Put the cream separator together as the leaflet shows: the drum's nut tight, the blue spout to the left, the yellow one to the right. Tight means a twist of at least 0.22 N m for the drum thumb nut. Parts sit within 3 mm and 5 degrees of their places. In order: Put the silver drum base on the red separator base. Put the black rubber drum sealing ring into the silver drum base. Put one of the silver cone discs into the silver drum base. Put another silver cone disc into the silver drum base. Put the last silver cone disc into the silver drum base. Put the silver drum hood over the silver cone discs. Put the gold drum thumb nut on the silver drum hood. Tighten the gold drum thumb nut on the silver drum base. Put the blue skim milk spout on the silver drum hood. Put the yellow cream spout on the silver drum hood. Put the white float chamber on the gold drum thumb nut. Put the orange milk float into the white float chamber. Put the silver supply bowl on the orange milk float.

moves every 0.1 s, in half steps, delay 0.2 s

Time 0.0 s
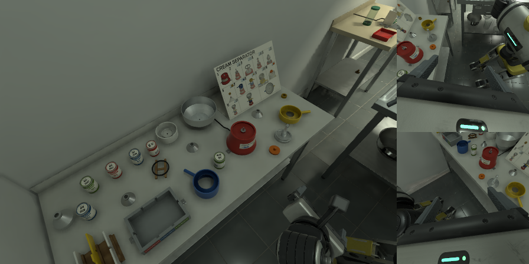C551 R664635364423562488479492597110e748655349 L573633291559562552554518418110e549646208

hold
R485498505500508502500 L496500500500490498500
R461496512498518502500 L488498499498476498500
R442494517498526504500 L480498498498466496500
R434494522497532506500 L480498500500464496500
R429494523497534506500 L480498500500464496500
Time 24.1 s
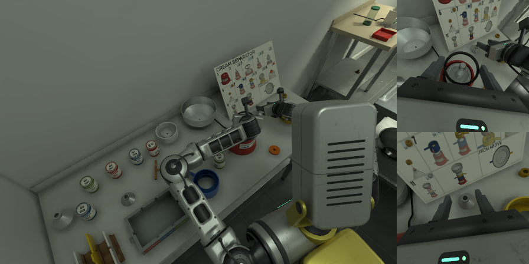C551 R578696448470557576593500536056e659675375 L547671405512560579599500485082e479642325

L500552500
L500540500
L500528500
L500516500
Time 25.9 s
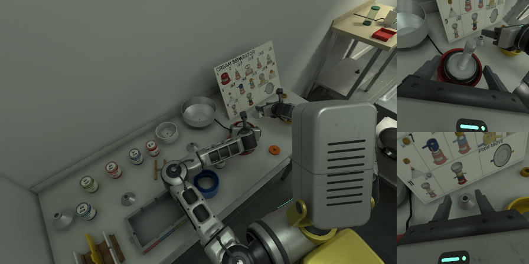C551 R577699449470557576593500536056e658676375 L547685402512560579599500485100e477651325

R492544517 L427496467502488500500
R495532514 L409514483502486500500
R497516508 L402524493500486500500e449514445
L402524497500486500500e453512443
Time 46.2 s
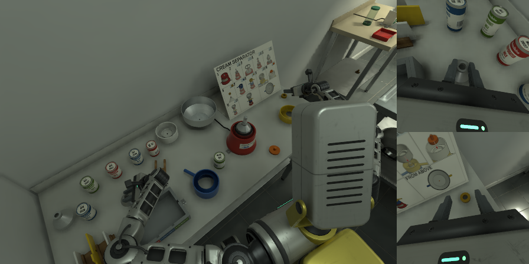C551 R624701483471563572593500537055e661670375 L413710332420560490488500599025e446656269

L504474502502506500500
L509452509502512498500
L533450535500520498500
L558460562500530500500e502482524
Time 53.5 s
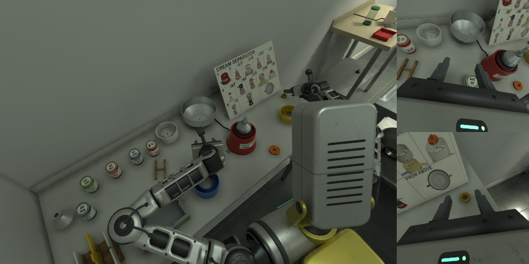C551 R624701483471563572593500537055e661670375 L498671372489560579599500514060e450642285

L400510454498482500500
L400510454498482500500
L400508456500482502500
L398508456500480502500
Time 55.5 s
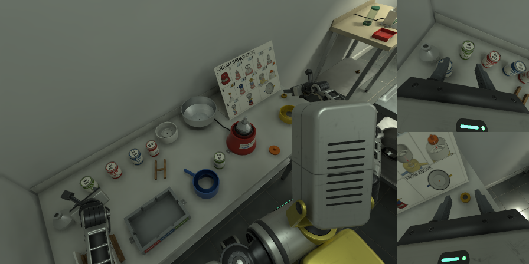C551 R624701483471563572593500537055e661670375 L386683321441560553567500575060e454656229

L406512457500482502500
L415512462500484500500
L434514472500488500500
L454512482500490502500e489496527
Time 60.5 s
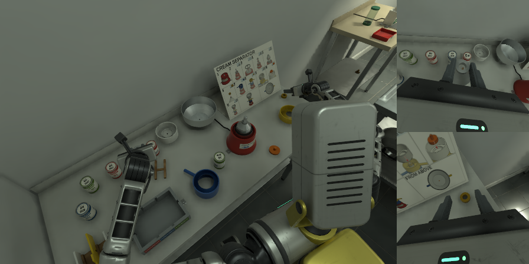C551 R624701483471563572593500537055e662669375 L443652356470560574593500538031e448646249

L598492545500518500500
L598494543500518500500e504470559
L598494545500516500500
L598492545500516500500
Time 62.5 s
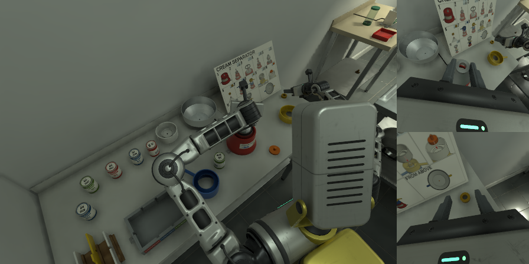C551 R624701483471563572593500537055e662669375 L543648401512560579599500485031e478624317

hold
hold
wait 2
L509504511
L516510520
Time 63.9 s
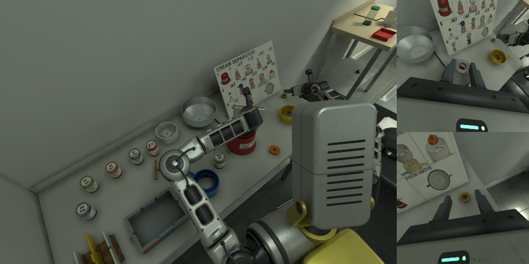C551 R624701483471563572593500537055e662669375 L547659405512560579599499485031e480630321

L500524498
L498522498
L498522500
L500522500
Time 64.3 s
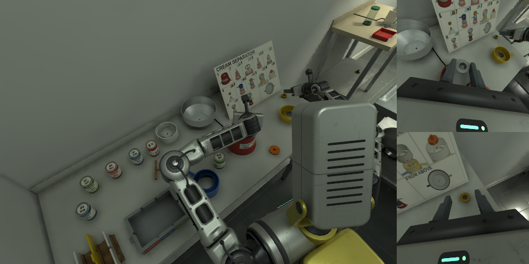C551 R624701483471563572593500537055e662669375 L547667405512560579599500485031e479633322

L500518500
L500512500
L500506500
hold
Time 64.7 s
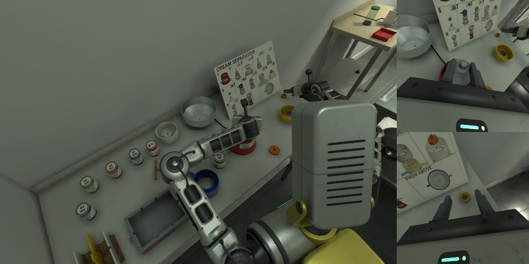C551 R624701483471563572593500537055e662669375 L547672405512560579599500485031e479635323

hold
L500500500500500500525
hold
hold
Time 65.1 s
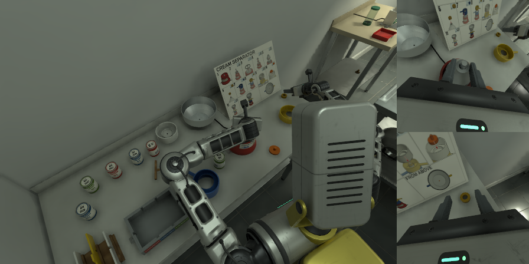C551 R624701483471563572593500537055e662669375 L547673405512560579599499485031e479636323

hold
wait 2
R497522508500494500500 L496484478
R494544518500490500500 L490468459500498500500
R490552521500488500500 L473472463500492500500
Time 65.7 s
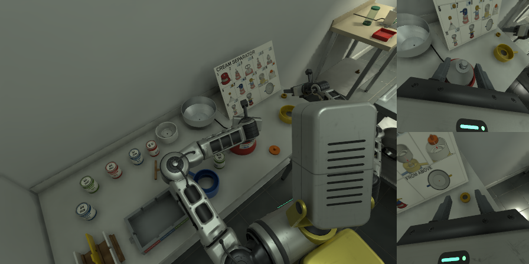C551 R624701483471563572593500537055e662669375 L547673405512560579599499485056e479636323

R490550519500490498500 L454482478502486500500
R491542515500494498500 L426490493502480500500e469490469
R493530511 L403492503502476500500e463494462
R497516508 L396484500504476500500e460496456
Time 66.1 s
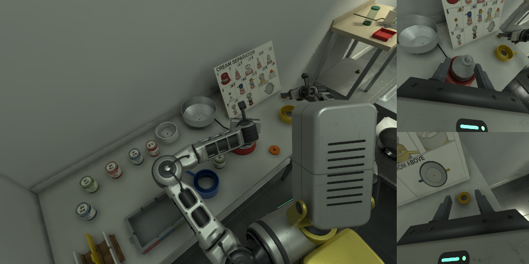C551 R622711487465563569589500545055e654674378 L541667398508559580600500491056e474632318

R500506502 L398478490502478502500
L411476486502484502500
L427478487502492500500
L441484490500496500500
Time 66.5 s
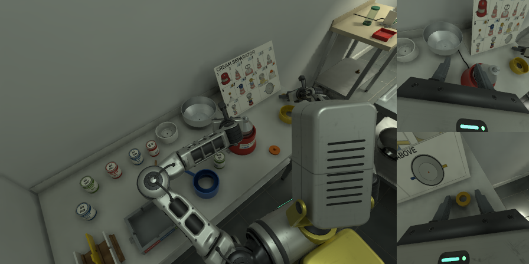C551 R621715489465563569589500546055e651675379 L519664397493558581600500508056e465631308

L453490491
L474496496
L492500499
hold
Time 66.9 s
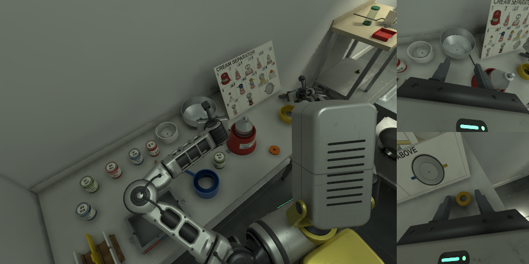C551 R621715489465563569589500546055e651675379 L505660394490557581599500512056e459632299

hold
R500500500500500500471
hold
hold
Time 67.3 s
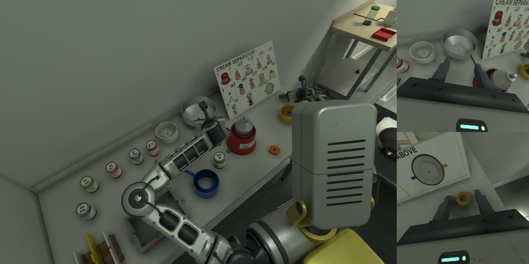C551 R621715489465563569589500545052e651675379 L504660394490557581599500513056e458633299

hold
R500496500
R498476500500500502492
R494450495500498502500
R480434478
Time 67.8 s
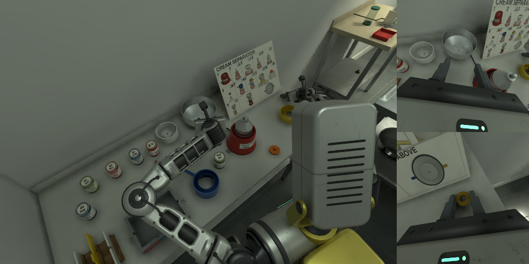C551 R621715489465563569589500546032e651675379 L504660394490557581599500513056e458633299

R464430460500496500500
R451434445
R446442439500496500500
R442448436500496500500
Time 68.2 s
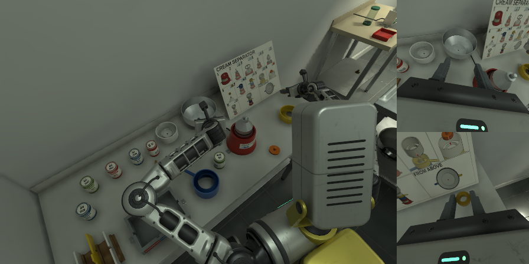C551 R616701482463563568588500547032e657671377 L504660394490557581599500513056e458633299

R440452434500496502500
R438456432500496502500
R438458432500494500500
R436458432
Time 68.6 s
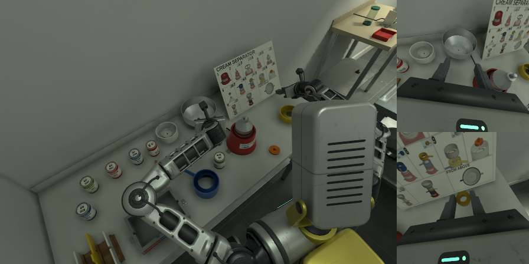C551 R603689468461563568587500549032e665667373 L504660394490557581599500513056e458633299

R436460432498496500500
R436462432498496500500
R436462430500496500500
R436464430500494500500
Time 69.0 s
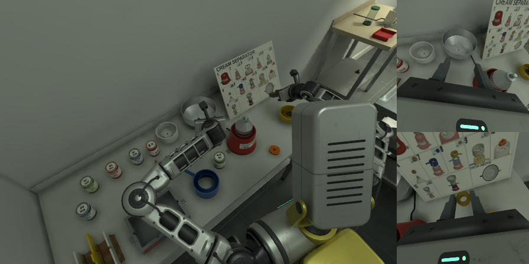C551 R589680453460563566585500552032e666665372 L504660394490557581599500513056e458633299

R436464430
R436466430500496500500
R436466430500496500500
R436466430500496500500
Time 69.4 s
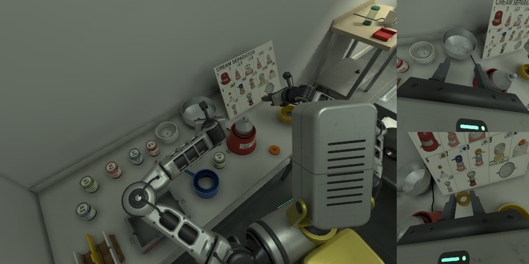C551 R575672437458563565584500555032e661664376 L504660394490557581599500513056e458633299

R434468429500496502500
R434470429500496500500
R436472430500496500500e433480528
R440476434500496500500e435480524
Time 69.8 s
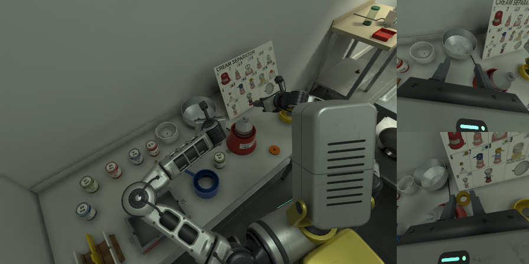C551 R560665421455562564582500557032e651663382 L504660394490557581599500513056e458633299

R447484443500496500500e442484519 Le500496498
R462500458
R476508474
R489510487498498500500
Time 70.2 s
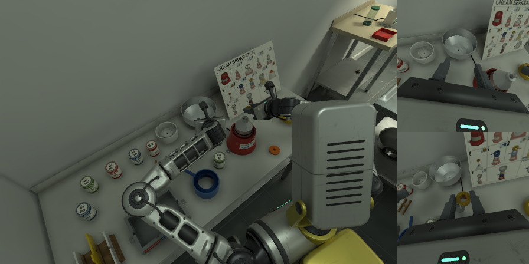C551 R548661407454563563581500559032e637659387 L504660394489557581599500513056e458632299

hold
hold
hold
hold
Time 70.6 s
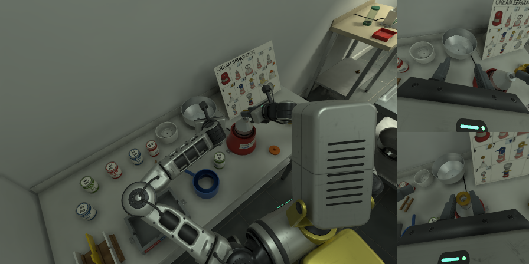C551 R546662405454563562580500560032e634659388 L504660394490557581599500513056e458632299

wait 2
R500506498
R500512496
R500516496
R500516498
R500514500
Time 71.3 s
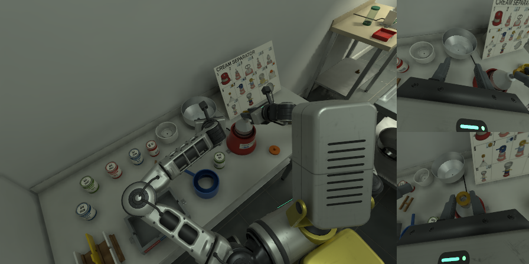C551 R546664404454563562580500560032e634660388 L504660394490557581599500513056e458632299

R500510500
R500510500
R500510500
R500506500
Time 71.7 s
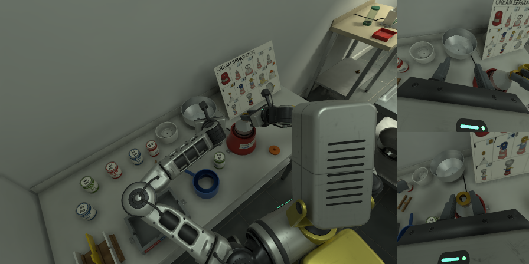C551 R546667404454563562580500560032e635662388 L504660394490557581599500513056e458632299

hold
hold
R498502500500500500516
hold
hold
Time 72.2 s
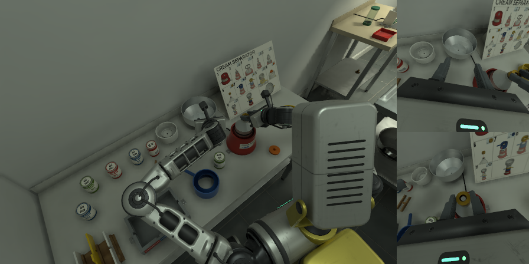C551 R546668404454563563580500560032e635662387 L504660394490557581599500513056e458632299

hold
R502500500
hold
R500500500
hold
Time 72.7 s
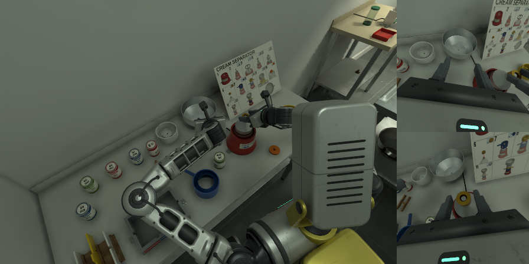C551 R546668404454563563580500560048e635662387 L504660394490557581599500513056e458632299

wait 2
R500502500e504496498 L500502500e500496500
Re506492499 Le498490500
Re506490497 Le498488502
Re506488497 Le496486504
Re509486495 Le496482504
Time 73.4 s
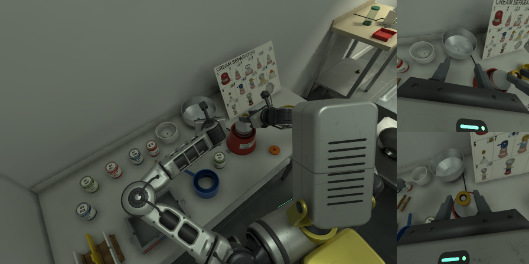C551 R546668404454563562580500560048e636662387 L504660394490557581599500512056e458631299

Re511482495 Le496480504
Re511480495 Le496482504
Re511480495 Le498480504
Re509480495 Le498480504
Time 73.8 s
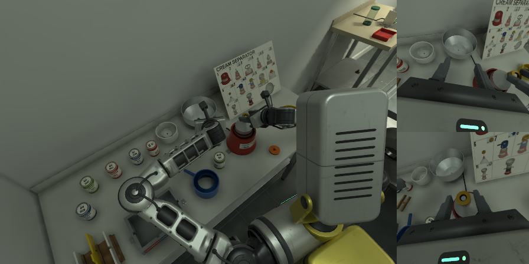C551 R546668404454563563580500560048e637658386 L504660394490557581599500513056e457627300

Re509482495 Le498482504
R500500500e507484495 Le498484504
Re507486495 L500500500e498488504
R500498500 Le498490502
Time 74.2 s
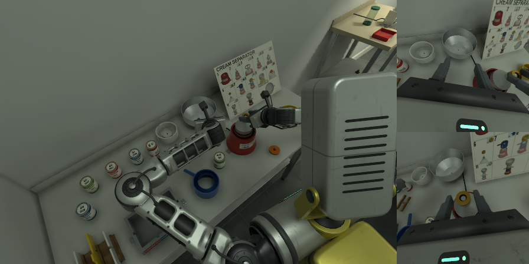C551 R546668404454563563580500560048e639654385 L504660394490557581599500513056e457623300

L500498500
hold
hold
hold
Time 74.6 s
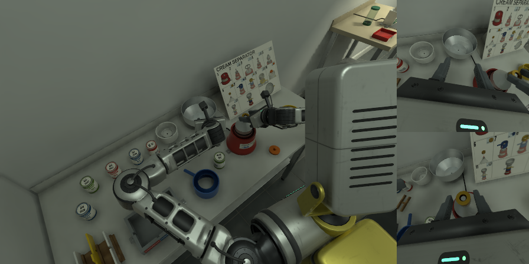C551 R546668404454563563580500560048e640651384 L504660394490557581599500513056e457621301

hold
R500480500498498500500 L504478500502512500540
R498464500496494498500 L506454503504524500540
R498472496493486493500 L508442503506530501540
R499488494487476489500 L513444507508532499511e491482473
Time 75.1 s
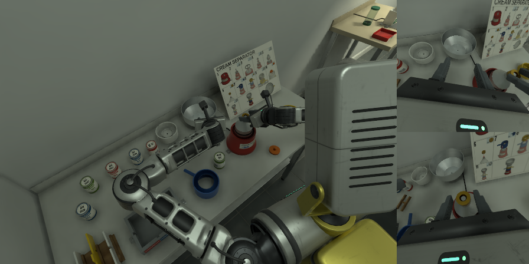C551 R546667404453563562580500560048e640651385 L504658395493557582600500509064e456620300

R500496496485472487500 L524454518508534499500e497484488
R498496496487472487500 L532468527508534499500e504490502
R499496494487472485500 L537492530508534499500
R499496494487470485500 L539516530508534497500
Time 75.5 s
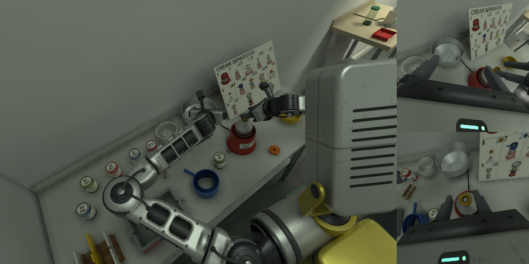C551 R546663403450572549570500572048e641646385 L508646396513553584599500485106e454616295

R498496496488470483500 L540534522508534497500
R500496496490472483500 L539542514508534497500
R501494494492472483500 L538544506509534495500
R502496496492472483500 L534544499509532495500
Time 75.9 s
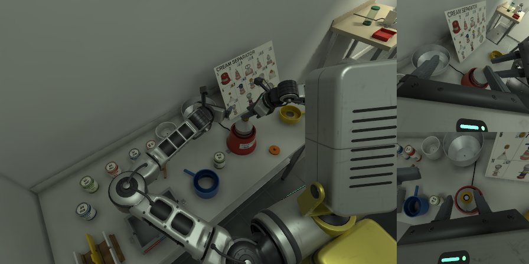C551 R545662402450582530552500586048e640643386 L516649403536547581591500460106e456619299

R500496498494472481500 L531546493509532495500
R500496498494472481500 L531546489509534495500
R502496498494472479500 L529546487509534495500
R502498500496472480500 L528542485509530493500
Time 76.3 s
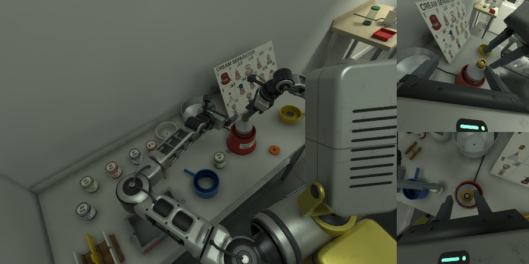C551 R546661401457589514532500595048e635640387 L524659403557540572578500438106e456631302

R502498502498472480500 L521534486507524493500
R502496502500472480500 L517532488504518496500
R502496502500472480500 L525550486
R502498502500472480500 L532570483
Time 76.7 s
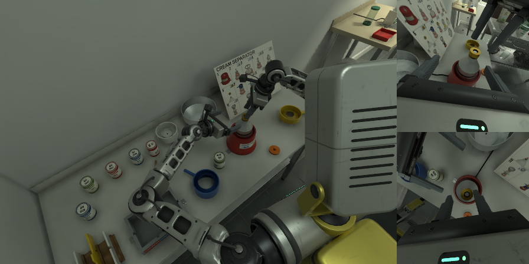C551 R546660401470595503510500599048e628637389 L530668400573533559563499422106e458651302

R502500504502472480500e472470501 L526566484500500500500e506522497
R502500504504472480500e476460500 L517548490e508524497
R501498506504474482500e476460498 L509526495e506520497
R499498506504476482500e476466496 Le502508498
